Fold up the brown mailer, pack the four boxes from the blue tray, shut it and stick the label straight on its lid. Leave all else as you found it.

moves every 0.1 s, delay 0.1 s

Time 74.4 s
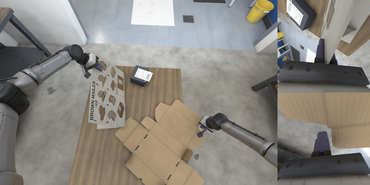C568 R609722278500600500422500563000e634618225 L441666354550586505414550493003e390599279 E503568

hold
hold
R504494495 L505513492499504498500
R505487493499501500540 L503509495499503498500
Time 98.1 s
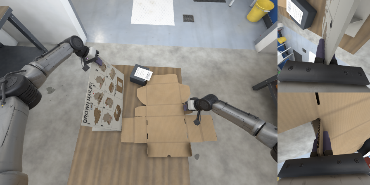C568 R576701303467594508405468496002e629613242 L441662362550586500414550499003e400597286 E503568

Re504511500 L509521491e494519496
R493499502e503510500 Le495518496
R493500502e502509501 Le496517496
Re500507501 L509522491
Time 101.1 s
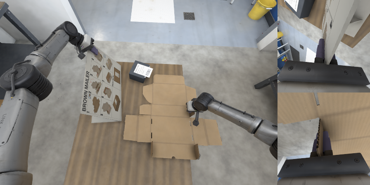C568 R584701299500600501400500505002e628613245 L436654373550587504414550494003e411593292 E503568

hold
hold
hold
hold
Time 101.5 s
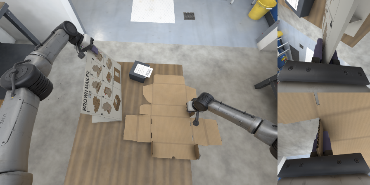C568 R584701299500600501400500505002e628613245 L436653374550587504414550493016e411593292 E503568

hold
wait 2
L499499500
L496494500
L493487499
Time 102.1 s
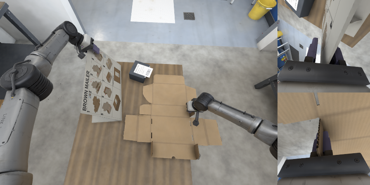C568 R584701299500600501400500505002e628613245 L436653374550587504414550493030e411593292 E503568

L487478499
L482471498500500500470
L482467496500501500500
L485468491500501501500e471480491
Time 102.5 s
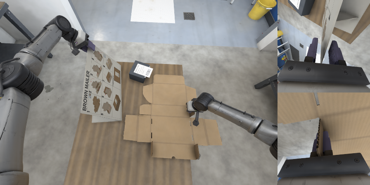C568 R583701299500600501400500505002e628613245 L431645373550587504414550493030e404589291 E503568

L492473480500503504500
L497478468500504507500
L503481458500505510500
L506480451501507511500
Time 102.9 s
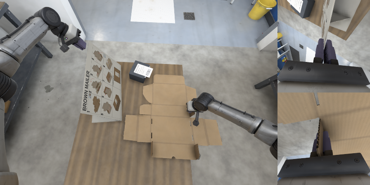C568 R584701299500600501400500505002e628612245 L427633365545589503411545496002e389581284 E503568

L510483447501508512500
L515489446500507513500e476483480
L522496446500507513500e485485487
L527502447500508513500
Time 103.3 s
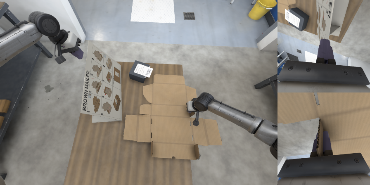C568 R584701299500600501400500505002e628612245 L431625343528596501404528506000e375573274 E503568

L530507448500508513500
L531509450500508513500
L527508457501507511500
L520506468501505509500
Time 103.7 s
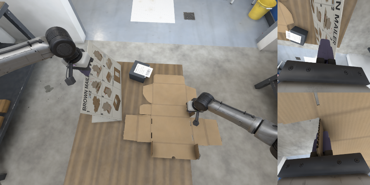C568 R584701299500600501400500505002e628612245 L443627321509600500402509517000e374571273 E503568

L512503481500503505500
L506501492
hold
hold
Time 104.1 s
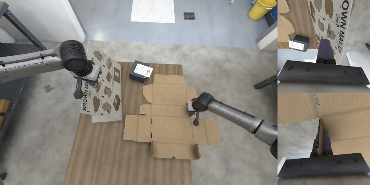C568 R584701299500600501400500505002e628612245 L449629312500600501402500522000e377571276 E503568

hold
B497500499
B489500497
B477500494
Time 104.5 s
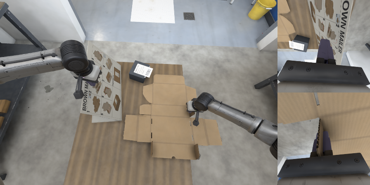C568 R583701300500600501400500505002e628613245 L449629312500600501402500522000e377571276 E503568

B465500491
B454499488
B446499486
B440499484
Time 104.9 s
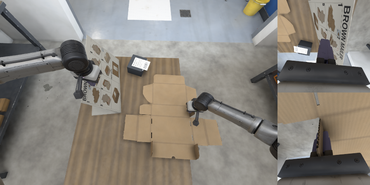C568 R583701299500600501400500505002e627613248 L449629312501600500402500522000e376571278 E503568

L499501499500500501500 B436498483
R500501499 B434496483
B435496483
B438496483
